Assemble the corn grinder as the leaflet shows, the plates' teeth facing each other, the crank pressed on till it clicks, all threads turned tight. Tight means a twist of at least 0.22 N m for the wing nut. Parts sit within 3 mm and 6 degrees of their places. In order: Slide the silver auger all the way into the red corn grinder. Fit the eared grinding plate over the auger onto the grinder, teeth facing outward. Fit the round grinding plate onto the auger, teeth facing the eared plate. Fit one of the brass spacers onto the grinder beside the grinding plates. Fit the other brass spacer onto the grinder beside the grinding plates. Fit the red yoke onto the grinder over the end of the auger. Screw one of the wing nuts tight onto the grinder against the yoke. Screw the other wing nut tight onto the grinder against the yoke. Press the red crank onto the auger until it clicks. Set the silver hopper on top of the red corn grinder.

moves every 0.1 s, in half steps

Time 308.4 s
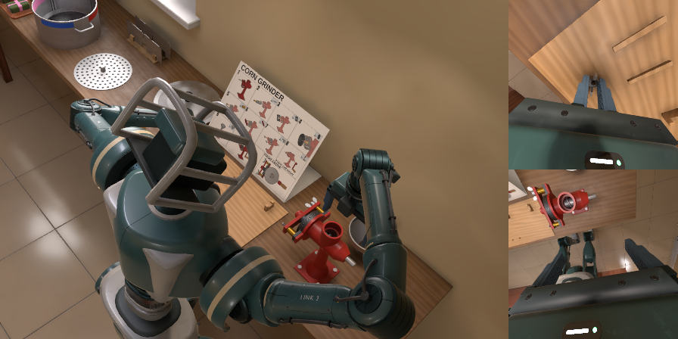C550 R578741410500600500565500424110e570688336 L475842535500600501600500497017e405769512

hold
L512468488495502495500
L526440474490504485500
L542438459487508478500e487462506
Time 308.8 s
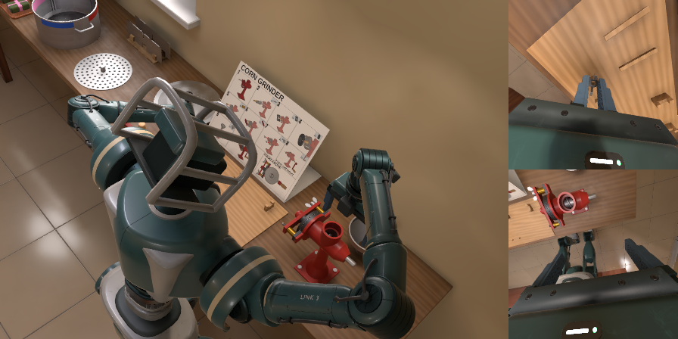C550 R578741410500600500565500424110e570688336 L479834531507600496600493495017e404765512

L551452448483510470500e490472503
L556460443481510468500
L558464441481510468500
L560466441481510468500
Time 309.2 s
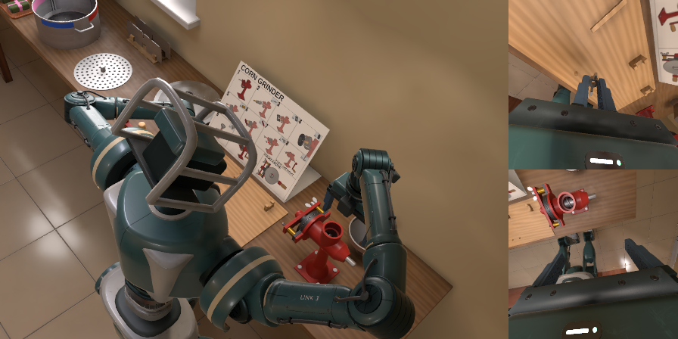C550 R578741410500600500565500424110e570689336 L491825519529594482595469489017e402762512

L562468438481510466500
L561470436481512466500
L561472436481512468500
L561476436481510468500
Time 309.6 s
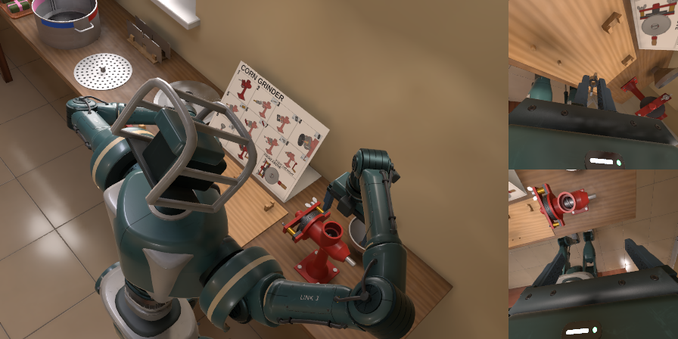C550 R578741410500600500565500424110e570689336 L504818505548581467583446488017e403766511

L561476436481510468500
L559476437481510468500
L559476437481510466500
L559480437481510466500
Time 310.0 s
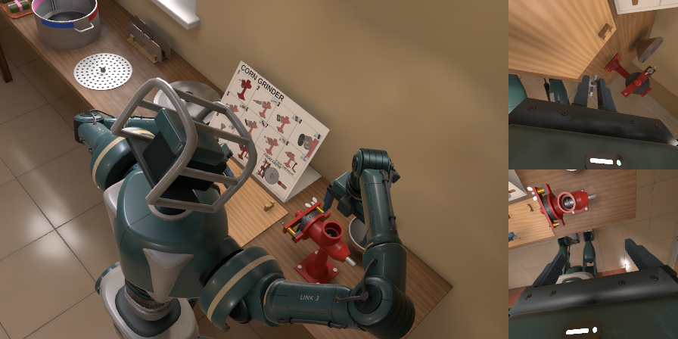C550 R578741410500600500565500424110e570689336 L517813491562562452566426491017e407777509

L559480437483512468500
L557480437483512468500
L557478437481510468500
L557478437481510468500
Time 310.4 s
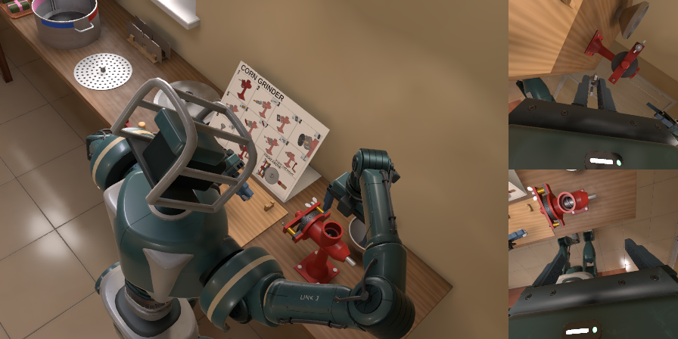C550 R578741410500600500565500424110e570689336 L530809477570539440546411497017e415791503

L557478435481510468500
L555480437481510468500
L554478439483510468500
L553478437483510468500
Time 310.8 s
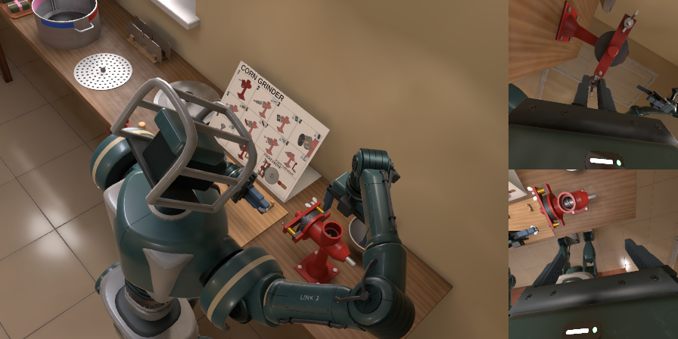C550 R578741410500600500565500424110e570689336 L542804464571513431524403507017e427804493

L552480440484510472500
L541486451489508481500
L528494468495504491500
L512498486
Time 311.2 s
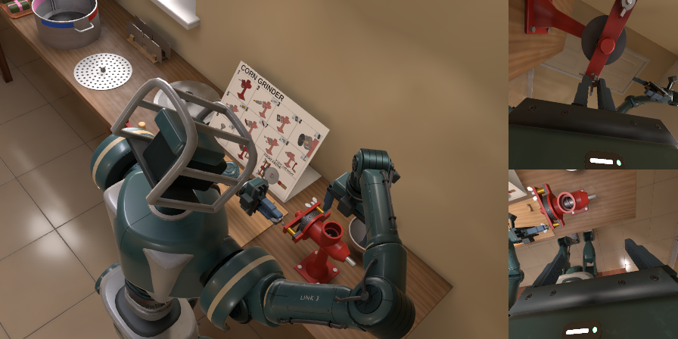C550 R578741410500600500565500424110e570688336 L550802455568499427512402513017e438810485

hold
L500500500
hold
hold
L503500495
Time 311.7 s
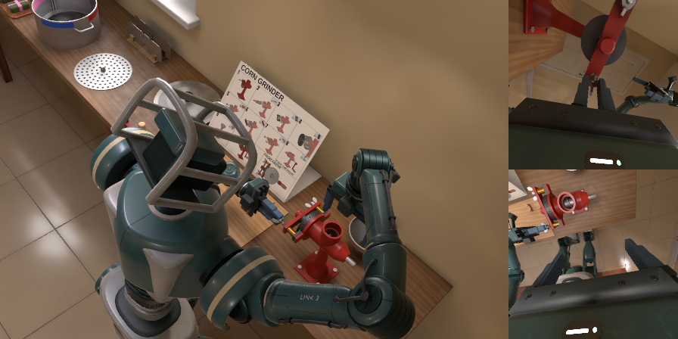C550 R578741410500600500565500424110e570689336 L550802455568499427513402513017e438811485

L507502493
L512502488
L514500486
L511500490
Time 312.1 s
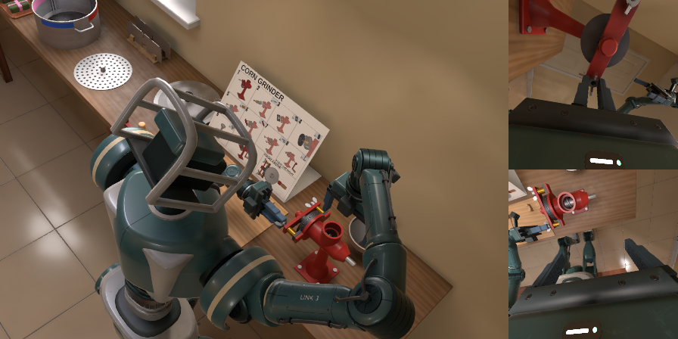C550 R578741410500600500565500424110e570689336 L552802452568499427513402512017e440811484

L504500497
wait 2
L504498499
L505500495
hold
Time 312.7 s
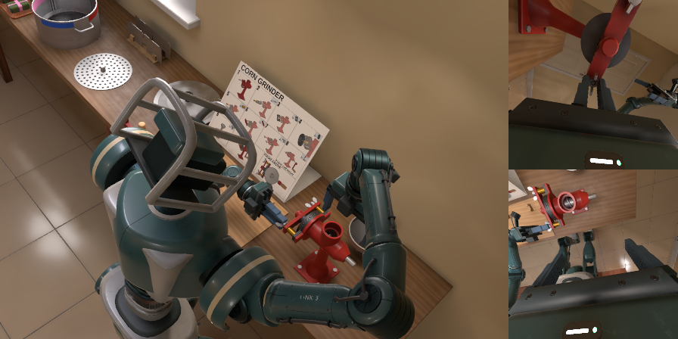C550 R578741411500600500565500424110e570689336 L553802452568499427513402512017e441811484

L505500495505500493500
L505498495531498465500
L507498495554498441500
L507498495542500453500
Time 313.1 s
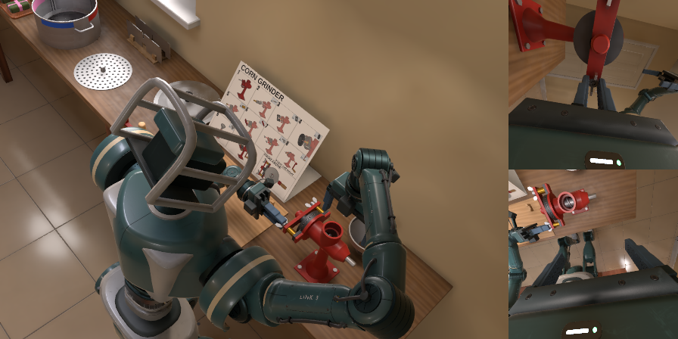C550 R578741411500600500565500424110e570689336 L553802452568500427490401492017e441812482

hold
hold
hold
L502498500
L497498505
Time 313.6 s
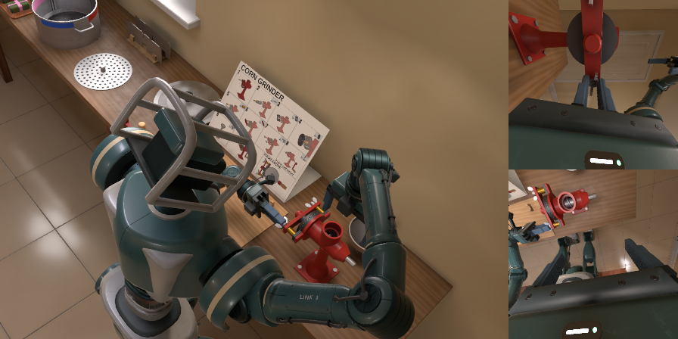C550 R578741410500600500565500424110e570689336 L553802452568499427483403485017e441813481

hold
hold
hold
L500500502500500498528
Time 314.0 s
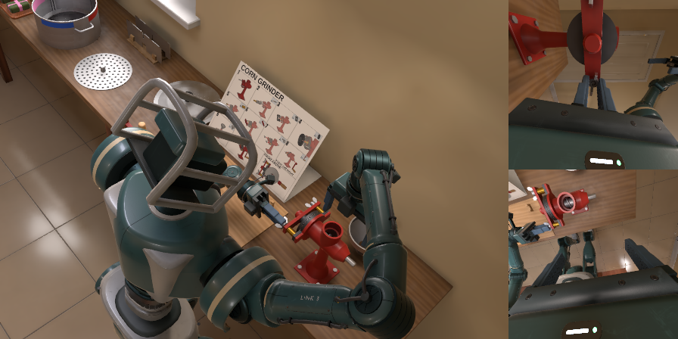C550 R578741410500600500565500424110e570689336 L553802452568499427483403485017e441813481

L502500500
hold
L500502498500500502500
L490510489495500507500
